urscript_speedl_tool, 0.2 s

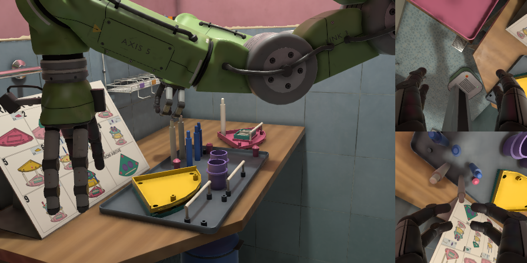R -105 251 1078, -28 96 -10, 36 0 -93, 32, tips 18 -24 131, 18 24 130, -18 23 130, -18 -24 131. L -182 213 516, 0 100 0, -10 0 99, 126, tips 18 74 147, 18 -74 147, -18 -74 147, -18 74 147. Base. Camera 409, -1 27 96, 100 4 0

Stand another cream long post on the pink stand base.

speedl(in_tool([0.010, 0.005, 0.048, -0.03, -0.05, 0.00]), a=5) # right
rq_move(190) # right
set_thumb([0.000, 0.000, 0.000]) # right
set_index([0.000, 0.000, 0.000]) # right
set_middle([0.000, 0.000, 0.000]) # right
set_ring([0.000, 0.000, 0.000]) # right
speedl(in_tool([0.000, 0.000, 0.000, 0.00, 0.00, 0.00]), a=5) # left
rq_move(0) # left
set_thumb([0.000, 0.000, 0.000]) # left
set_index([0.000, 0.000, 0.000]) # left
set_middle([0.000, 0.000, 0.000]) # left
set_ring([0.000, 0.000, 0.000]) # left
set_base([0.000, 0.000, 0.00])
